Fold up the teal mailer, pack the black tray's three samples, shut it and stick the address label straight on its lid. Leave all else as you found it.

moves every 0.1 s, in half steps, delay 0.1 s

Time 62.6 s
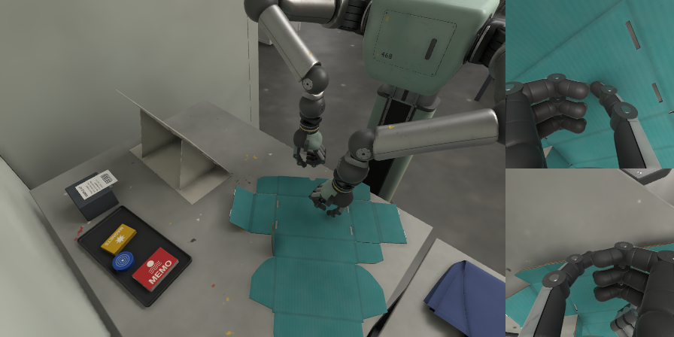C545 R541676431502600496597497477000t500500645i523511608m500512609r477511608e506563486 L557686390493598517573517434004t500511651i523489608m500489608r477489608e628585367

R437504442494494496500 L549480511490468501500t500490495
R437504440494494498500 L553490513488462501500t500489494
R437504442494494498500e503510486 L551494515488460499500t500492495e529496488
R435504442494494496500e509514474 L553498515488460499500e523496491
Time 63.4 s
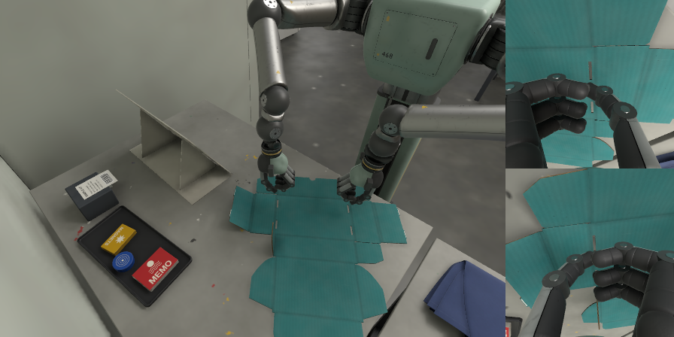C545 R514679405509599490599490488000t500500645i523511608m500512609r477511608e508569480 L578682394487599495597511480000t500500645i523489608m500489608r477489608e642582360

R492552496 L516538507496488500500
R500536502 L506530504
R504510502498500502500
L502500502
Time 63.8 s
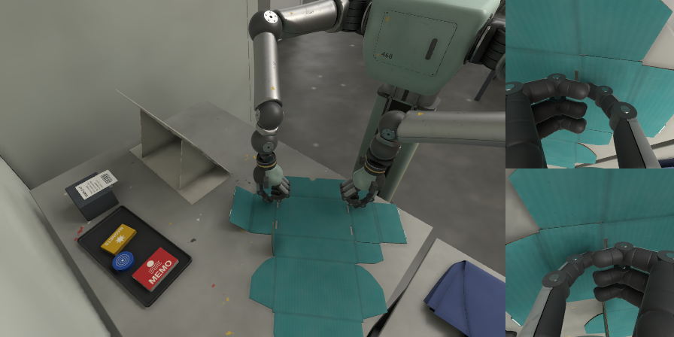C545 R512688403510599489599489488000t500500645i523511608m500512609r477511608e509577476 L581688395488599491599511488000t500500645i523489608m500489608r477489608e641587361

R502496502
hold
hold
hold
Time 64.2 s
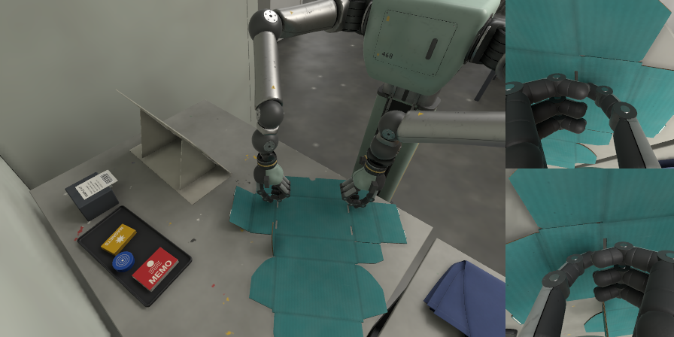C545 R512688403509599488599489488000t500500645i523511608m500512609r477511608e509577477 L581688395488599491599511488000t500500645i523489608m500489608r477489608e641587361

R504498502 L500500502
hold
hold
hold
R500506500 L500506500
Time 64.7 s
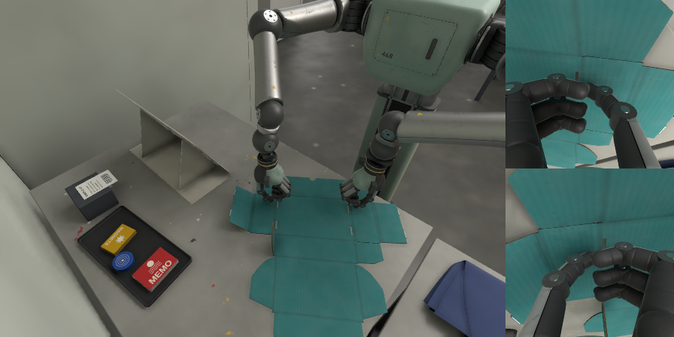C545 R512688403509599488599490488000t500500645i523511608m500512609r477511608e509577477 L581689395488599491599511488000t500500645i523489608m500489608r477489608e641587361

R502512498 L500512500
R502516498 L502516500
R500514498 L502514498
R502512500
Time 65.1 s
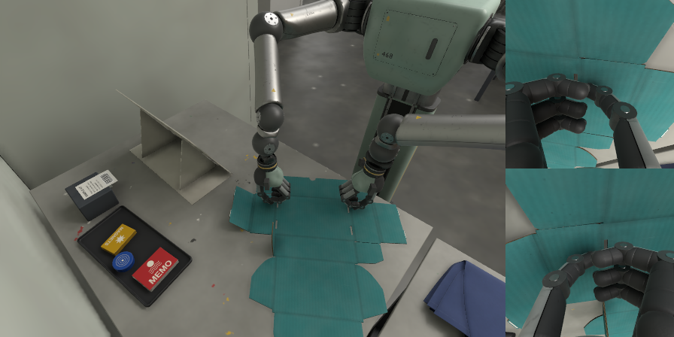C545 R512690403509599488599490488000t500501644i523511608m500512609r477511608e509579476 L581691395488599491599511488000t500499644i523489608m500489608r477489608e641588361

L500510500
Rt500498502
Rt500497502 L498508500t500503502
R506508500t500497503 L496508500t500504503
R514508499t500496503 L490506501
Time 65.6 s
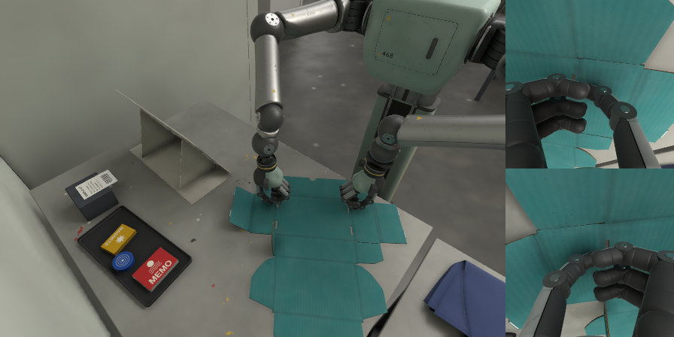C545 R512690403509599488599490488000t500502643i523511608m500512609r477511608e510579475 L581691395488599491599511488000t500498643i523489608m500489608r477489608e641589361

R522506499 L482504503
R526506499t500495503 L478504503t500505504
R524506501t500496503 L480502503
R522506507500502500500t500496503 L488502501500502500500
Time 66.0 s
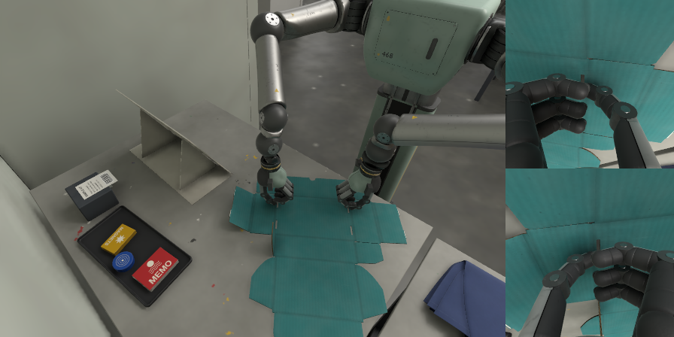C545 R515690402509599488599490488000t500500645i523511608m500512609r477511608e510579475 L578691395488599491599511488000t500500645i523489608m500489608r477489608e639589362

R517506515500506498500 L496504498500506500500t500502502
R519510525502512498500 L502506494500512500500
R522512533502516498500t500502500 L507506490498516500500t500500501
R528512538502518498500 L509506486498520502500t500500501
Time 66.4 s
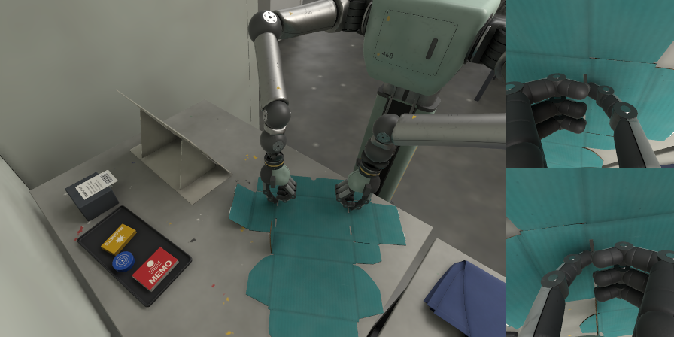C545 R517689404507599487598491482000t500495647i523511608m500512609r477511608e508578477 L578690395488599492598510482000t500502646i523489608m500489608r477489608e639588362

R532512542502522498500t500504499 L509506486500522502500
R534512542502522498500t500505499 L507506486500522500500t500500501
R534514540502522496500t500506498e491506520 L507506486498522500500t500500501e510494497
R536514538502522496500 L505506486500522502500t500499500e512492497
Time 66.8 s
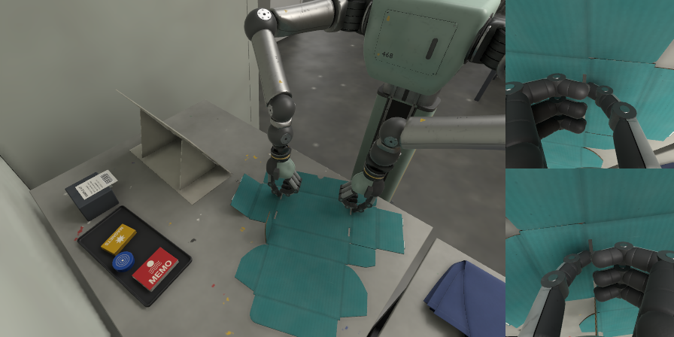C545 R521688412504599486594491466000t500495648i523511608m500512609r477511608e505579483 L580690392487599494593510466000t500501646i523489608m500489608r477489608e643587360

R538514538502522496500t500507497 L503506488500522502500t500500499e514496495
R540514536500522496500t500508497 L503506488500522500500
R540514534500520496500t500509496 L501506488500522500500
R540514534502520496500t500509496 L499506490500522502500t500498499
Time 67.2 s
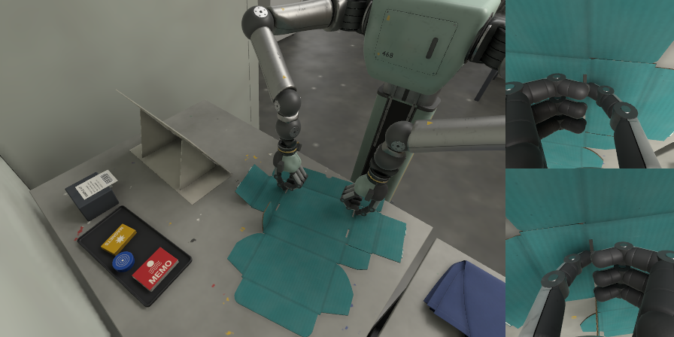C545 R527689418502599485586490451000t500496647i523511608m500512609r477511608e503579488 L581690390487599497587510451000t500502646i523489608m500489608r477489608e646585359

R540512532502522496500t500510495 L499504490500522502500
R539512528500520496500t500510495 L496504492500522502500t500496499
R537512524500518498500t500511495 L494506494500520502500
R533510520500514498500 L494506496500514502500t500495499
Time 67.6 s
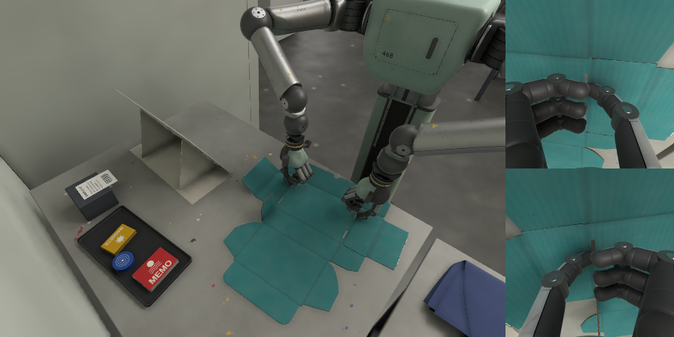C545 R532689425500599485578491438000t500498646i523511608m500512609r477511608e502580491 L581690387486599499577510437000t500503646i523489608m500489608r477489608e649584358

R527510512500508496500t500511495 L494506498500510502500t500494498
R522510505500504496500
Lt500493498
Rt500511494
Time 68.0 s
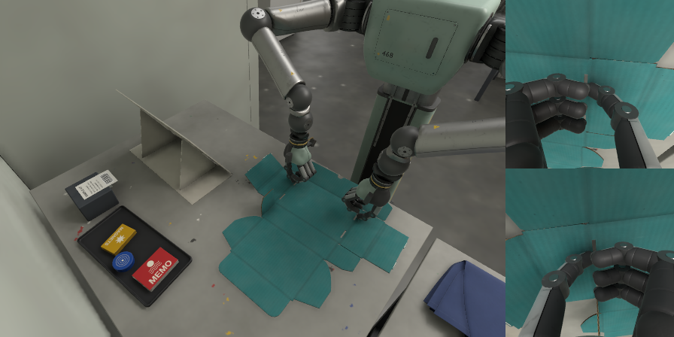C545 R534689427499599486574491433000t500498646i523511608m500512609r477511608e502581492 L581690386486599499574509433000t500503646i523489608m500489608r477489608e649584358

Rt500512494 Lt500492497
R514510501 Lt500492497
R510508501498498496500t500512494 L498506502t500492497
R504508502498496496500 L502506500502498502500t500491496
R500506504 L506504498502496502500
R498504504500498498500t500510495 L508500496
